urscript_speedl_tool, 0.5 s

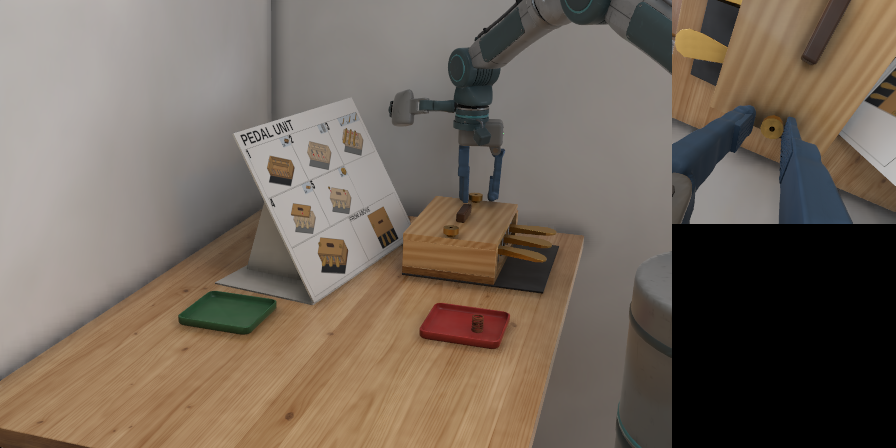R 266 468 1710, 2 100 0, -99 2 15, 36. Base. Camera 561, 1 30 95, 100 -2 0

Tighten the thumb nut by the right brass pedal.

speedl(in_tool([0.016, 0.004, -0.008, 0.01, 0.00, -1.00]), a=5)
rq_move(152)
set_base([0.000, 0.000, 0.000])
